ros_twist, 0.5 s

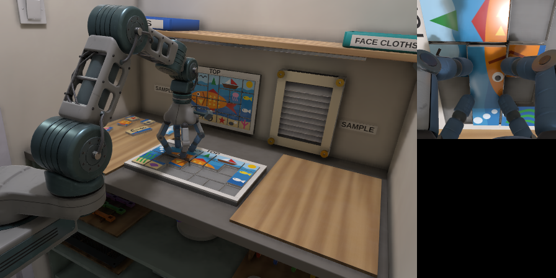R 530 -157 46, 0 0 -100, -69 72 0, 55, tips 0 -37 156, 38 0 156, 0 37 156, -38 0 156. Base. Camera -266 -631 455, 84 40 -37, 45 -89 6

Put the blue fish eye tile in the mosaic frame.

twist: {linear: {x: -0.001, y: 0.000, z: -0.009}, angular: {x: 0.00, y: 0.00, z: 0.00}}
gripper: {position: 0.070}
thumb: {thumb_x: 0.000, thumb_y: -0.045, thumb_z: 0.011}
index: {index_x: 0.059, index_y: 0.000, index_z: 0.017}
middle: {middle_x: 0.000, middle_y: 0.060, middle_z: 0.017}
ring: {ring_x: -0.062, ring_y: 0.000, ring_z: 0.019}
cmd_vel: {linear: {x: 0.000, y: 0.000}, angular: {z: 0.000}}
